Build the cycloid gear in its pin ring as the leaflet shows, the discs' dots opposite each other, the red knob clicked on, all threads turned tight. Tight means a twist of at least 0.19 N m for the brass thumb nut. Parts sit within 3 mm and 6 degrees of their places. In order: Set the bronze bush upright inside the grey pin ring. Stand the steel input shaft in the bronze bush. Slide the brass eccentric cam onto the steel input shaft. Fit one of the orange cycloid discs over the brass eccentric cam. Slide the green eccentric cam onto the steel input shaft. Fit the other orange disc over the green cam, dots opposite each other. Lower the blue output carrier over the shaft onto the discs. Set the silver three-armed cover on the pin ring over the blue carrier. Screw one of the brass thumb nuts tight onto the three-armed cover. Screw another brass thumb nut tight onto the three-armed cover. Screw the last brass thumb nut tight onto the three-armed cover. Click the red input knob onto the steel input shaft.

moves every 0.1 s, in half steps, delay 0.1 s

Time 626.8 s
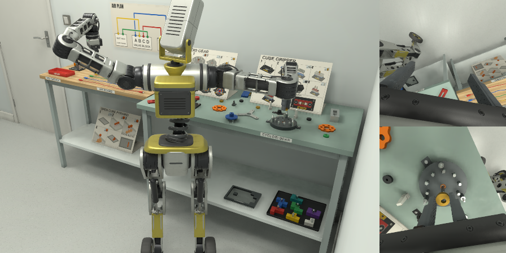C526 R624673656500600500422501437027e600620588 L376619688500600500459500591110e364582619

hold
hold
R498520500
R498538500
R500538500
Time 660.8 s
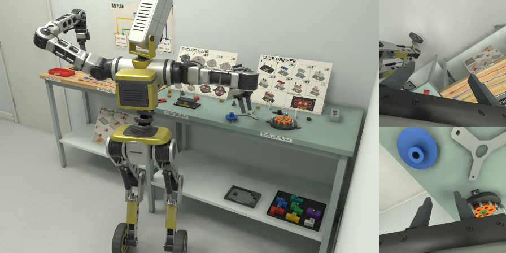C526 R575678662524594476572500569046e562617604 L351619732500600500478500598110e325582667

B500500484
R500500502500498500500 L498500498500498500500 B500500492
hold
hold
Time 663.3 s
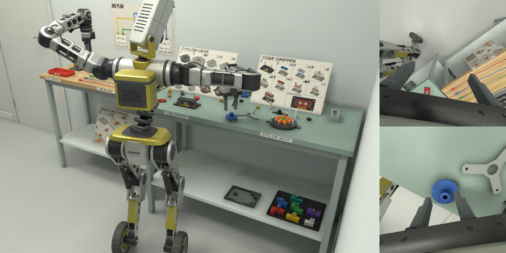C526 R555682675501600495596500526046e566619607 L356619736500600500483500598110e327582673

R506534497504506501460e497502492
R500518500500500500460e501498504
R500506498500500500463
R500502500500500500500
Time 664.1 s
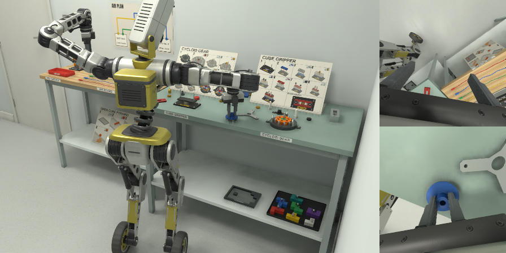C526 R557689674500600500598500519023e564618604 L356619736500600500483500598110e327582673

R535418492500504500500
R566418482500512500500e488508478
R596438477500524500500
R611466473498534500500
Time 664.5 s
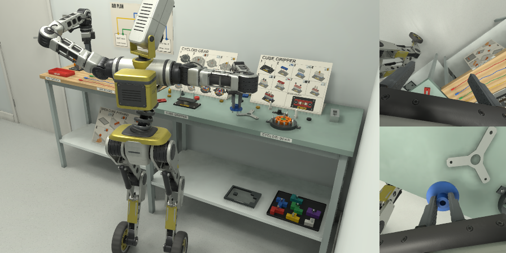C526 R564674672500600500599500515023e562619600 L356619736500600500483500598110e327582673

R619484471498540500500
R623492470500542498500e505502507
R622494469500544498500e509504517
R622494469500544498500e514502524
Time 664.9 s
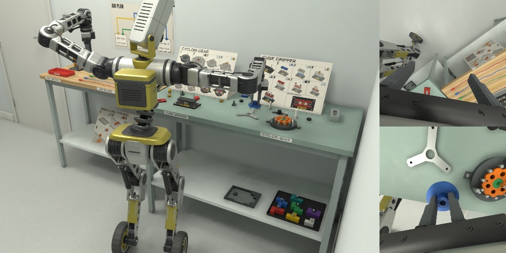C526 R589669666499600500599501488023e561619599 L356619736500600500483500598110e327582673

R623494470500540498500e521498539
R617494473500536498500e522498545
R592496478498524498500e520500543
R564496485497514496500
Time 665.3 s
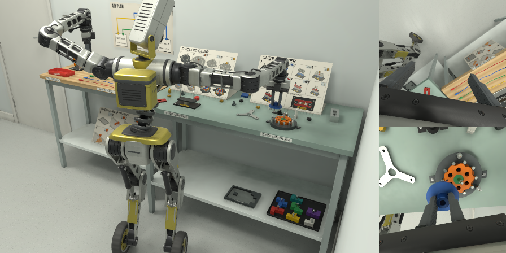C526 R614668659499600501591502459023e565619606 L356619736500600500483500598110e327582673

R537498492
R518500497500502498500
hold
hold
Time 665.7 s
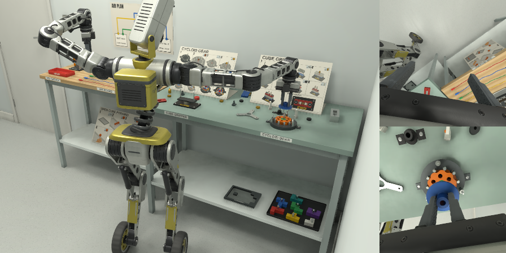C526 R623667656500600500589500453023e567619611 L356619736500600500483500598110e327582673

hold
R500520502
R501538504
R501546504
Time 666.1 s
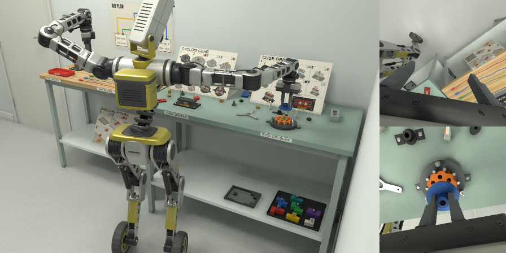C526 R623670656500600500588500453023e567619611 L356619736500600500483500598110e327582673

R500540502
R500530502
R500518502
R500508500
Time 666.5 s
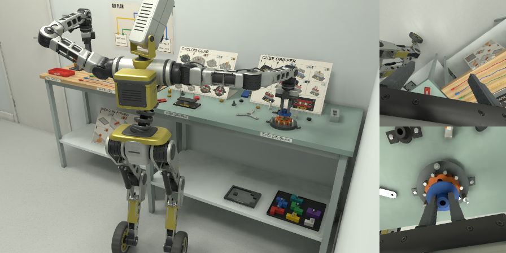C526 R624678657500600500588500453023e568619612 L356619736500600500483500598110e327582673

hold
hold
R500500500
R500502500
R500512500
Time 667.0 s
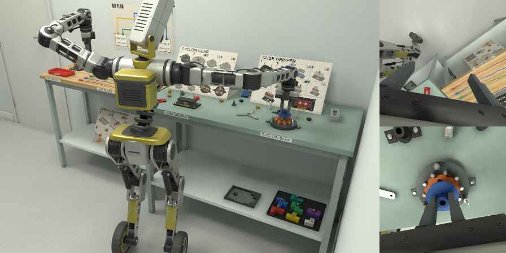C526 R624679657500600500588500453023e568619612 L356619736500600500483500598110e327582673

R500520500
R500516500
hold
hold
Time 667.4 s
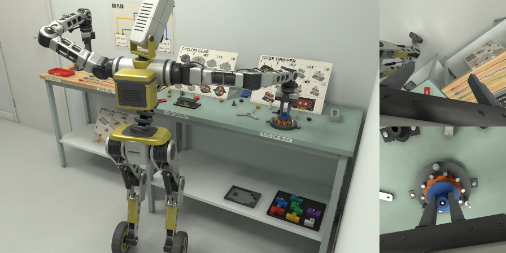C526 R624682657500600500588500453023e568619612 L356619736500600500483500598110e327582673

hold
R500510500
R500520500
R500516500
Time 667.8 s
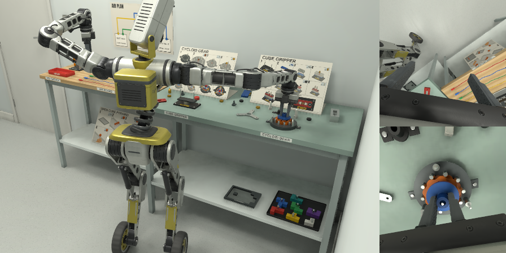C526 R624683657500600500588500453023e568619612 L356619736500600500483500598110e327582673

hold
hold
R500500500500500500519
hold
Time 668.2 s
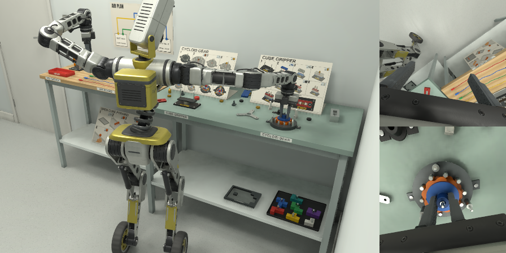C526 R624685657500600500588500453029e568619612 L356619736500600500483500598110e327582673

hold
hold
R500496500
R500470500
R497442505
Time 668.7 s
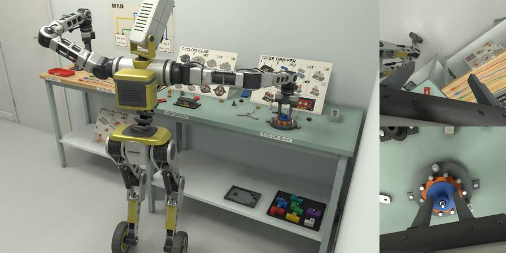C526 R624684657500600500588500453042e568619612 L356619736500600500483500598110e327582673

R477430522
R454438549
R435470570
R423504584
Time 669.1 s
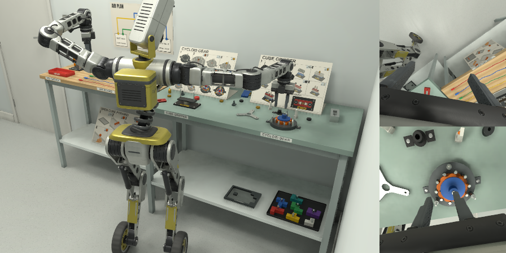C526 R617670664500600500588500453042e567618611 L356619736500600500483500598110e327582673

R416522590
R414524590
R416522588
R421520585
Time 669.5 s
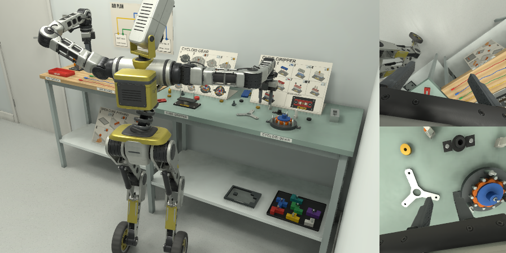C526 R600675683500600500588500453042e569618616 L356619736500600500483500598110e327582673

R435516570
R452512551
R474506525
hold
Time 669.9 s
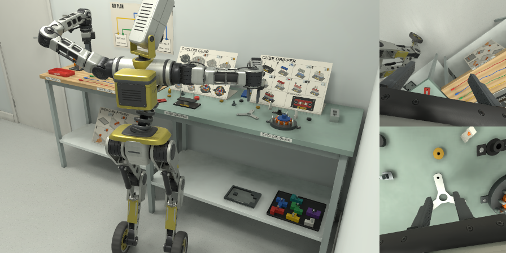C526 R588678697500600500588500453042e572620626 L356619736500600500483500598110e327582673

hold
R502500500
R502506500
R500528500
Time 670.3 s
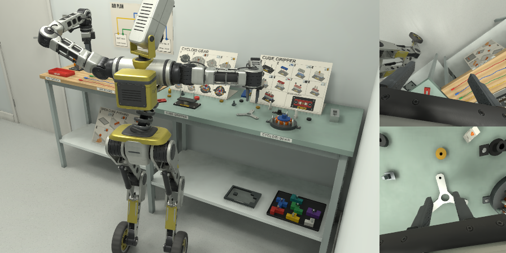C526 R588678697500600500588500453042e572620626 L356619736500600500483500598110e327582673

R500552500
R500566500500498500500
R500566500
R500550500
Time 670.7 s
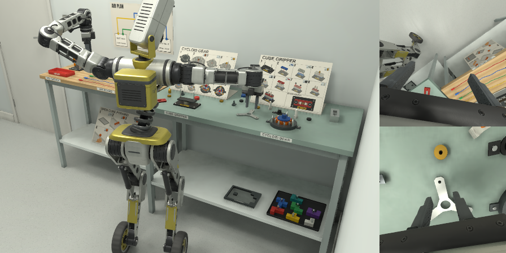C526 R587689697500600500589500454042e572621627 L356619736500600500483500598110e327582673

R500532500
R500514500
hold
R500500500
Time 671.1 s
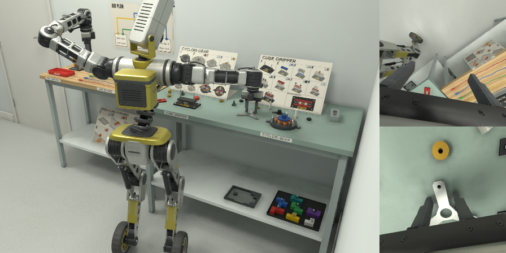C526 R587695697500600500589500454042e572622629 L356619736500600500483500598110e327582673

R500500500500500500460
R500500500500500500460
R500500500500500500470
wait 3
R502470500
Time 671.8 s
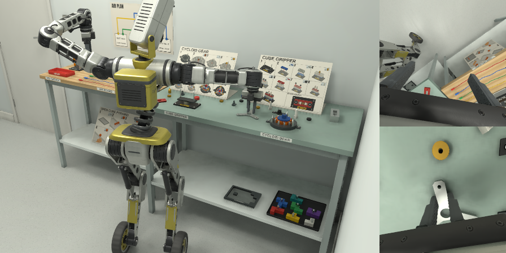C526 R587695697500600500589500454021e572622629 L356619736500600500483500598110e327582673

R506436497
R520410484
R537406469500502500500
R564426450
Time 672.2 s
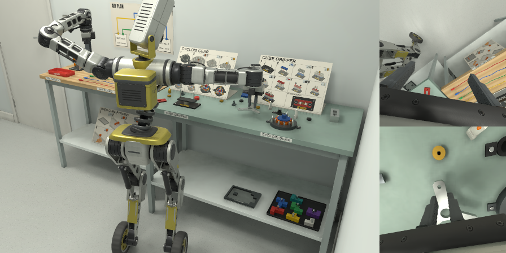C526 R589684695500600500589500454021e572620626 L356619736500600500483500598110e327582673

R584456435
R595482427500502500500
R598496422
R598500424500502500500
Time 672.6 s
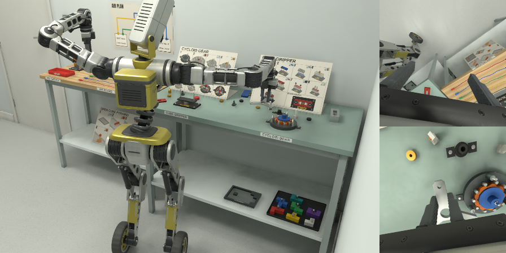C526 R605673682500600500588500453021e570618619 L356619736500600500483500598110e327582673

R593500427498502500500
R573502443498502498500
R550502461
R527500481
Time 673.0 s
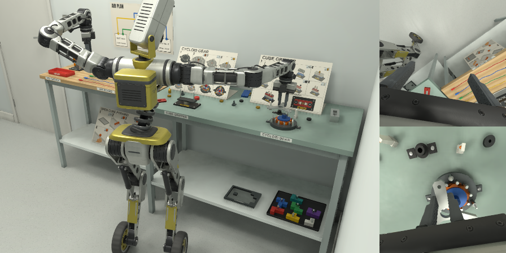C526 R624673667499600500587501452021e570618619 L356619736500600500483500598110e327582673

R513500492
hold
hold
hold
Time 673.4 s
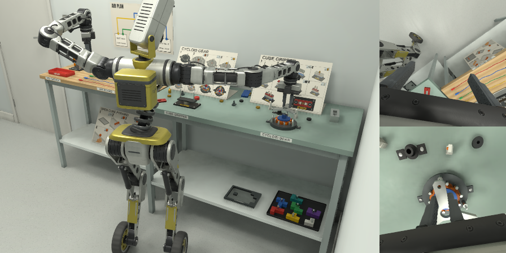C526 R628673664500600500587500451021e570618620 L356619736500600500483500598110e327582673

R500522500
R500544498
R500544498
R500528500
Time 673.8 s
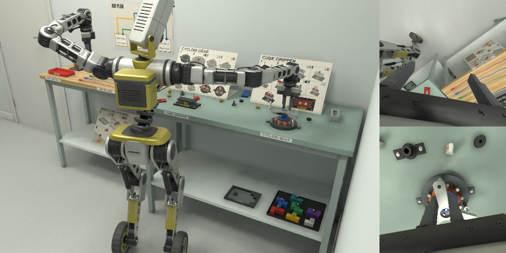C526 R628678664500600500587500452021e570619620 L356619736500600500483500598110e327582673

R500512500
R500504500
hold
hold
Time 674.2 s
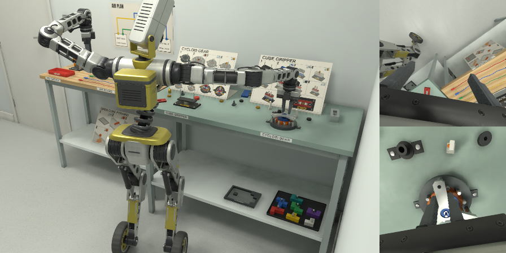C526 R628681664500600500587500451021e571619621 L356619736500600500483500598110e327582673

R500512500
R500522500
R500518500
hold
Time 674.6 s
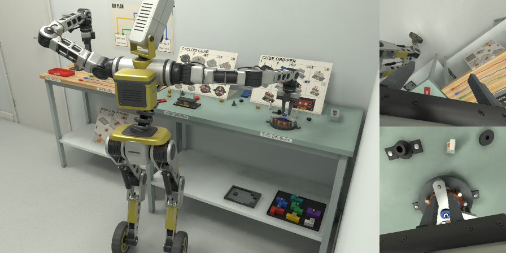C526 R628684664500600500587500451021e571619621 L356619736500600500483500598110e327582673

hold
R500502500500500500517
hold
hold
